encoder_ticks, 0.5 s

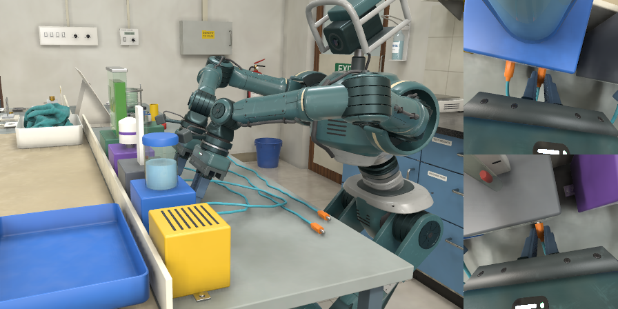R joints 107 15 -110 86 -94 70 -107, 556 -34 55, 39 -3 -92, -1 -100 3, 15. L joints 108 34 -110 96 -98 68 -116, 558 150 54, 40 1 -92, 0 -100 -1, 15. Torso joints 248. Base. Camera 824 1032 393, -36 -90 -24, -93 37 1
3268,2214,799,3023,973,2845,829,15,3272,2437,792,3140,937,2819,732,15,248,0,0,2048

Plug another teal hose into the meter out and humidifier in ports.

3265,2214,795,3016,946,2827,835,0,3268,2437,792,3137,913,2804,738,0,248,1,0,2048
